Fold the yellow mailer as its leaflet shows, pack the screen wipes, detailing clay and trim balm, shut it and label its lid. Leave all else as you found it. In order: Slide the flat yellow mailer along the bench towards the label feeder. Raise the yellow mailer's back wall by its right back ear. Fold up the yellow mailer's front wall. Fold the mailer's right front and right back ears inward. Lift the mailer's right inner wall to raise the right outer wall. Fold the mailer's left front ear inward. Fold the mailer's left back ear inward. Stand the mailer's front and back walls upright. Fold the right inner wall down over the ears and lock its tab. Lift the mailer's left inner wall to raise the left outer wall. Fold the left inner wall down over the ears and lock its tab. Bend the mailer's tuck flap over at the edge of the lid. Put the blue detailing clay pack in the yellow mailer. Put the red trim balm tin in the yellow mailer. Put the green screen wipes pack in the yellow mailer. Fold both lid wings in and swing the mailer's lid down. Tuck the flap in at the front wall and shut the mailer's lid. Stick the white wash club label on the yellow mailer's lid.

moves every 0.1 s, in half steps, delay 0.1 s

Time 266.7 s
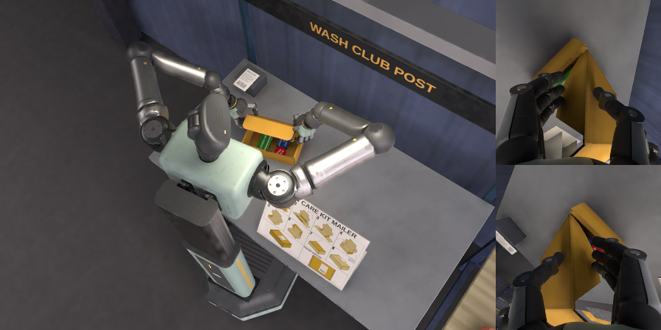C563 R508928494475590537534544417044t500468645i523529646m500529646r477529647e569825419 L454927514543589511581456539045t500533645i523470646m500471647r477471647e360827528

R503546469528500488500e520566448 L477546480529500490500t500497500e459580486
R504530481517502493500t500502500e510546464 L481532489518500495500e471556486
Rt500503500 Li500501500m500502500r500503500e489518495
R500500500502500499500r500499500 Lt500493499i500503500m500503500r500504500
Rt500504500
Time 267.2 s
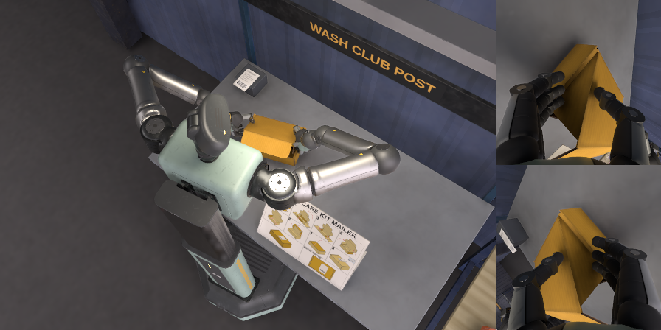C563 R508934491480585549536553423044t500467645i523529646m500529646r477529647e572834412 L451934512548585524579447532044t500534645i523471646m500472647r477470647e354838526

Lm500503499r500505499
Li500502499
R504486492498502501500t500499499i500504500m500504500r500502499 Lt500496499i500501500
R517462482t500494499i500507500m500508500r500506499 Lt500497499r500503500
R514440478486510505500t500489499i500510500m500511500r500511499 Li500499501m500499501
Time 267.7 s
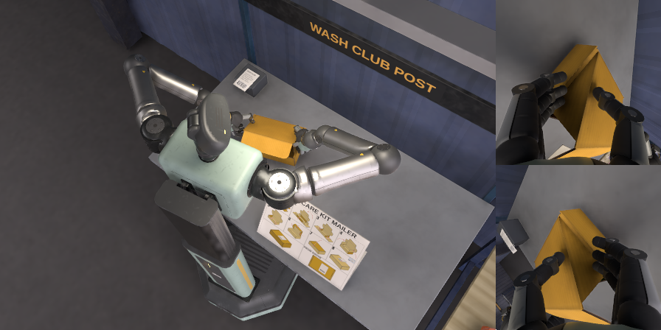C563 R510931489480585549536552423046t500468645i523532646m500532646r477531646e573832408 L451934512548585523579447532040t500532645i523474646m500475646r477471647e354838526

R498428479468524507500t500487500i500512500m500512500r500513500 Lt500498500i500499500
R480428485457534507500t500486500i500512500m500512500r500513500
R465432487453540505500t500488500i500511500m500510500r500510500e459422590 L498502501t500499500i500499500m500499500
R449448493452542501500t500492500 Lr500502500
R435470503453542498500
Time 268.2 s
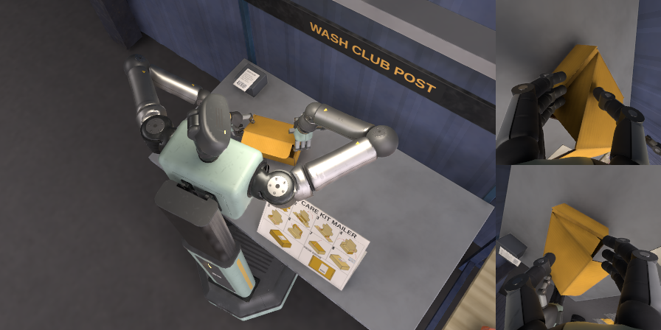C563 R504914484486597521506522403078t500451645i523547647m500547647r477547646e565814425 L451934512547585523579447532042t500533645i523473646m500473647r477472647e354838526

R424494515453544495500 L501492516496508508500r500501500
R419514523457542493500 L504478545487524521500
R420524525461538492500 L514484575482534531500
R422526524468532492500 L530510591479536536500i500498500m500498500r500498500
R430528518479522495500 L540536584475534534500e628488525
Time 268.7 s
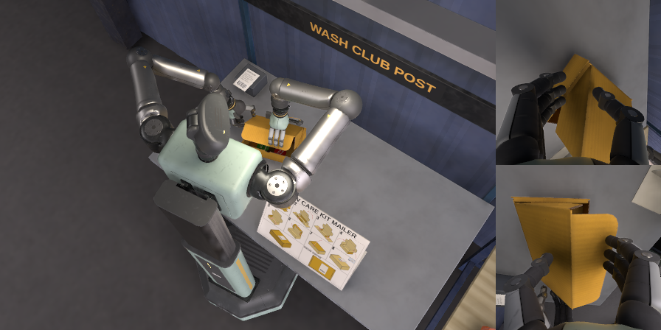C563 R483917490493599487469485406081t500450645i523549646m500548646r477548646e540816456 L453933526532595504593468517041t500532645i523472647m500473647r477472647e365829530

R442532515 L538560559472532531500m500498500e638512518
R463536510505502497500 L526566524477524520500e612530509
R483538507520500491500 L512552497490512509500
R497532509528498491500 L500530486
R505524514522498493500 L497512488
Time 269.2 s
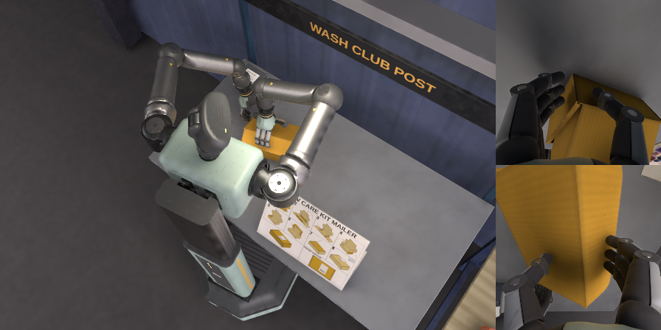C563 R474926494498600494464494407083t500449645i523550646m500550646r477550646e531821463 L458948533515598484599486504043t500532645i523471647m500471647r477471647e388834532

R508518519512500497500i500499500
R510516522r500499501
R512518521
R508518516503500498500i500498500
R506516508508500497500m500497501
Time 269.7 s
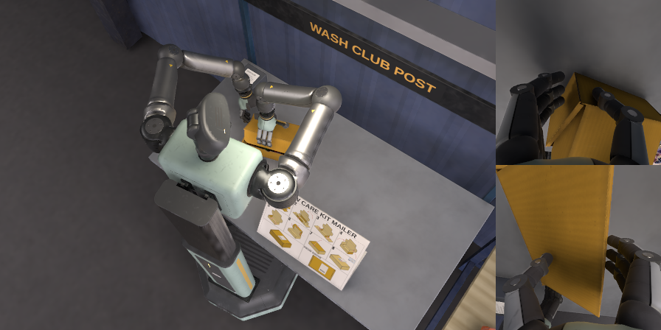C563 R476931499500600500464500407084t500450645i523551646m500551646r477551647e530824464 L458948533515598484599485504043t500531645i523471647m500471647r477470647e388834532

R500518500515500494500i500497501r500496501
R499520491522502493500i500498501m500498501r500499501e498506501
R496522483527502489500t500504500i500497500m500497500r500498500e493508504
R493516478520500491500t500508500i500495500m500495500r500496500e491508504
R490504471502500499500t500511500i500493500m500493500r500494500e500502500 L499500496
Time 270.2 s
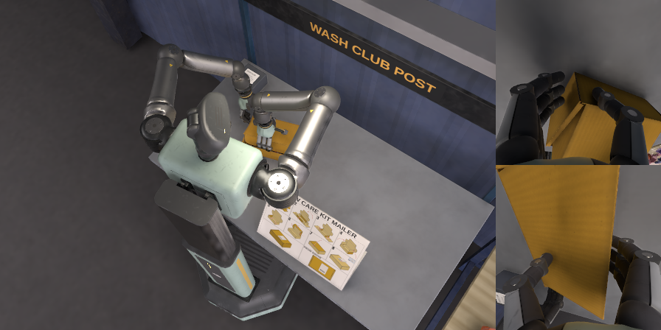C563 R475936497507598517465518408083t500450645i523550646m500550647r477551647e529826465 L458948533515598484599485504043t500531645i523471647m500471647r477470647e387834532

R490492471483500507500t500506500i500497500m500497500r500498500 L492490503500498500500
R494486477466500514500i500498500 L477466520500496500500
R497492485456500517500t500506500i500498500m500498500r500498500 L466462525497484499500
R500496493455500519500t500505500 L471466525495460496500
R498506494464500515500t500497501i500502500m500502500r500501500 L476478518492442496500
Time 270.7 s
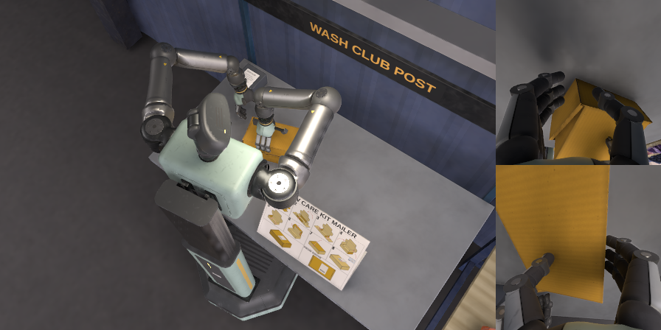C563 R474934493496599489464488407078t500452645i523547647m500547647r477548647e530827464 L453942537519597485597484519043t500531645i523471647m500471647r477470647e378831532

R498514494473500511500 L479482519492434496500
R498520494481498508500t500496501 L480484521489438495500
R498518494487500506500t500497500m500501500 L480484521488438493500
R499514496491500504500 L481486522486438493500e454508490
L481490522484438494500
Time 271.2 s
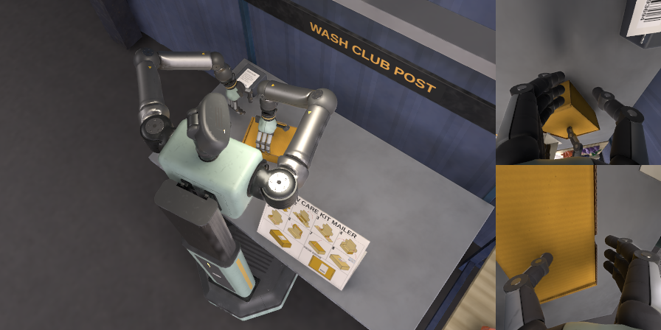C563 R474937493490596475465473410081t500450645i523549647m500549647r477549647e527830466 L447937544532594490567485573043t500531645i523471647m500471647r477470647e362834529

L484490526483440492500
L482492527482438491500
L482492527479440490500
Rt500497501 L484492526479442490500
L485492527476442490500
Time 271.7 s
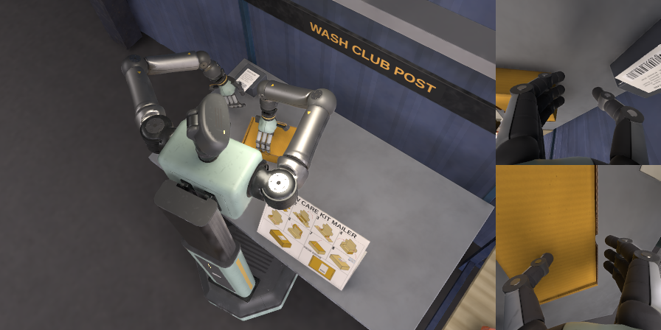C563 R474937493491596475465474410081t500450644i523549647m500549647r477549647e527831466 L443935551545589494515498599043t500531645i523471647m500471647r477470647e350838524

Rt500496501 L484494526475442488500
L484494526475444488500e475508488
L484494526472444487500
L486492526469446487500
L485494524469448487500
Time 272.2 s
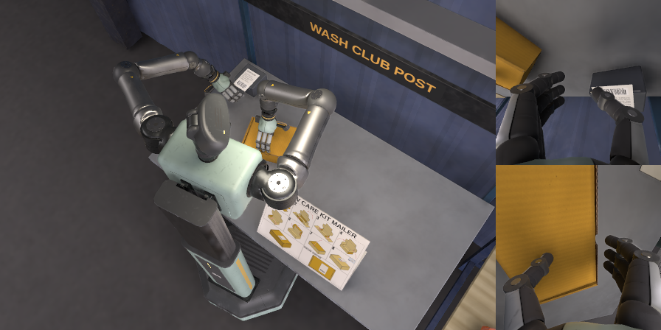C563 R474937493491596476465474410081t500450645i523549647m500549647r477549647e527830466 L439933559557582499464526590043t500531645i523471647m500471647r477470647e342841520

Rt500496501 L484492526469448487500
Rt500495501 L484492526467448486500
L485494527466450485500
L483496528463450484500
L485496527462450482500
